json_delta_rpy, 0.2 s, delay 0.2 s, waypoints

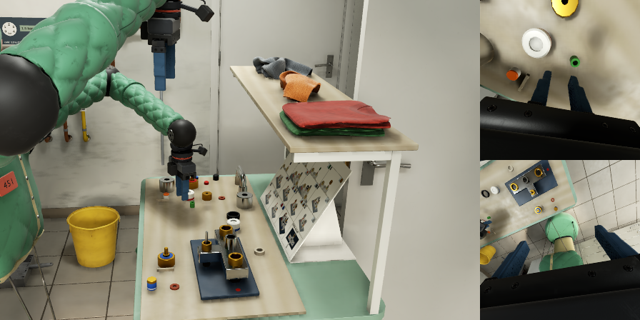R 538 -95 1376, 0 0 -100, 0 -100 0, 110. L 502 411 893, 0 0 -100, 54 -84 0, 30. Camera 712 -1148 1593, -2 94 -35, 100 3 3

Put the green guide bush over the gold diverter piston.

{"right": {"position": {"x": -0.4, "y": 0.4, "z": 0.2}, "rotation": {"roll": 0.1, "pitch": -0.1, "yaw": 0.0}}, "left": {"position": {"x": 20.8, "y": -1.0, "z": 0.3}, "rotation": {"roll": -0.1, "pitch": 0.0, "yaw": -15.0}}}
